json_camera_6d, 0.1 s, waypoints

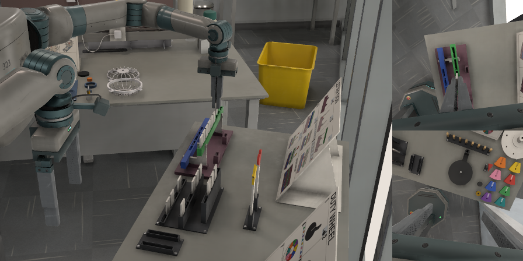R -255 129 1016, -2 89 46, -9 46 -88, 128. L 71 -92 1832, -1 89 46, 97 13 -21, 4. Base. Camera 921, 2 -89 -46
{"right": {"position": [-0.255, 0.129, 1.016], "rotation": [0.996, 0.059, -0.071, -0.091, 0.458, -0.884], "gripper": 0.128}, "left": {"position": [0.071, -0.092, 1.832], "rotation": [0.249, -0.447, 0.859, 0.968, 0.128, -0.214], "gripper": 0.004}, "base": [0.000, 0.000, 0.000]}

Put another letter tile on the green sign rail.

{"right": {"position": [-0.255, 0.129, 1.016], "rotation": [0.996, 0.058, -0.072, -0.091, 0.458, -0.884], "gripper": 0.128}, "left": {"position": [0.070, -0.078, 1.840], "rotation": [0.253, -0.441, 0.861, 0.967, 0.134, -0.216], "gripper": 0.000}, "base": [0.000, 0.000, -0.001]}
